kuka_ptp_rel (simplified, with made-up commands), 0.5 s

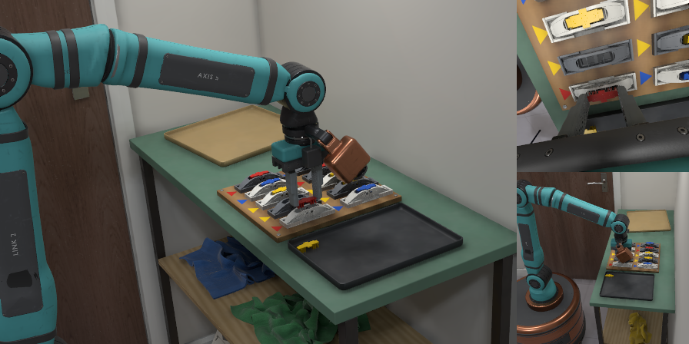R joints 1 -1 112 0 69 86, 627 -14 61, 0 0 -100, 100 5 0, 43. Camera -30 -1305 761, 36 84 -40, 90 -43 -9

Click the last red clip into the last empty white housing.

PTP_REL {A1 0.02, A2 0.24, A3 0.58, A4 0.00, A5 -0.83, A6 -0.02}
GRIP(32.9)
